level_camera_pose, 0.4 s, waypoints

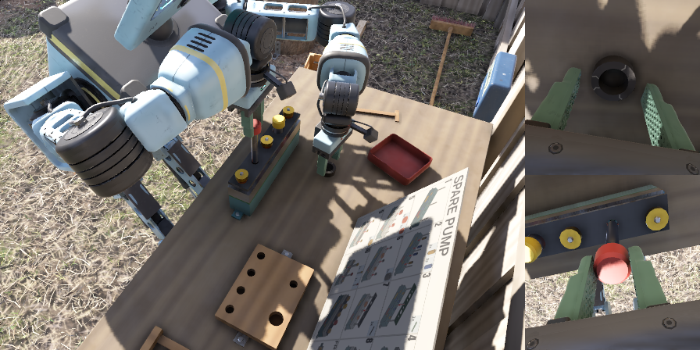R -24 564 604, 0 100 0, -47 0 -88, 31. L 163 751 662, 0 100 0, -62 0 -79, 58. Base. Camera 784, -1 77 64, 100 1 0
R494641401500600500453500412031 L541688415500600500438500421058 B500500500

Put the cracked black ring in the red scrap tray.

R494652401500600500453500412000 L541691415500600500439500421058 B499500500
